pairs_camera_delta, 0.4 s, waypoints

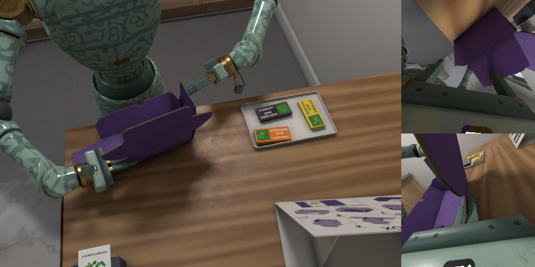R -198 76 924, 87 -26 42, 41 86 -31, 3. L -33 -137 998, -85 52 9, 3 21 -98, 107. Base. Camera 876, -2 -51 -86

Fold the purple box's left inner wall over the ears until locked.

R: position x=-4 y=-5 z=+3 rotation rx=-9.2 ry=+3.8 rz=-2.0 grip=-3 | L: position x=-60 y=+9 z=-4 rotation rx=-1.0 ry=-12.2 rz=+6.2 grip=-2 | base forward=+0 left=+0 turn_left=+0.0
